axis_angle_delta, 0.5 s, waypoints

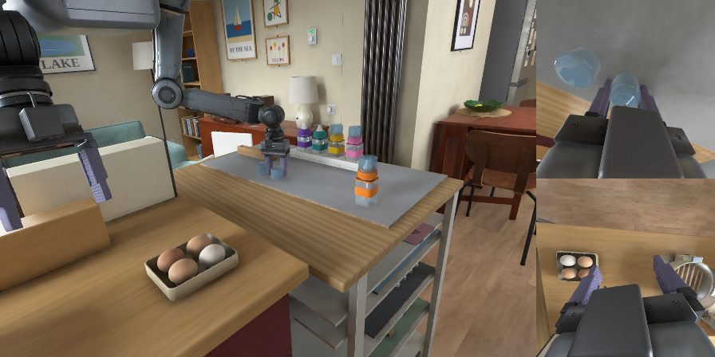R 385 -342 279, 33 -9 -94, -2 -100 9, 94. L 232 421 32, 0 0 -100, 99 12 0, 48. Base. Camera 805 -491 436, -52 77 -37, 84 53 -7

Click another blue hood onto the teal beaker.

right position: 0.0 0.0 0.0
left position: 3.7 15.7 11.5; rotation: 0.01 0.00 1.00 18.4; gripper: 3.8
base: 0.0 0.0 0.0
